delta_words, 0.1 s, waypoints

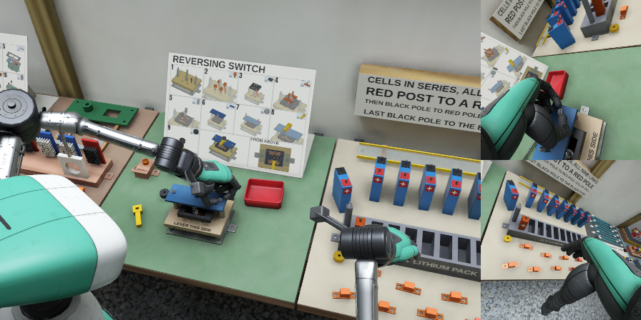R 218 857 586, 0 100 0, 68 0 73, 96, tips 15 -12 123, 21 106 124, 4 106 125, -13 107 122, -28 104 102. L -99 979 877, -1 100 -1, -88 -1 -48, 5, tips 18 -32 106, 18 -62 108, 6 -43 74, -10 -41 63, -22 -40 58. Base. Camera 1926, -4 69 72, 100 5 0

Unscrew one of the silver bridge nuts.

R right 1 L right 2 down 1 cw 28 tipright 1 open 1t500500500i500500500m499500500r500500503l501501501 B500500500
